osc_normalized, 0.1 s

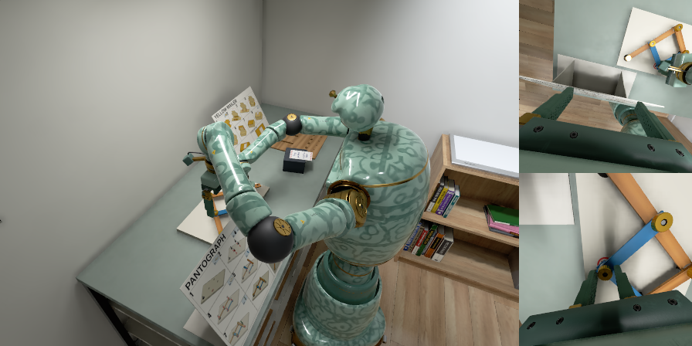R 496 93 64, 0 0 -100, 97 22 0, 31. L 417 343 345, 0 0 -100, 0 -100 0, 110. Base. Camera 61 849 937, 33 -71 -63, -90 -43 1

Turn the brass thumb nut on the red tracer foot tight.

[0.000, 0.000, 0.000, 0.000, 0.000, 0.316, 0.44, 0.000, 0.000, 0.000, 0.000, 0.000, 0.000, -1.00, 0.000, 0.000, 0.000]
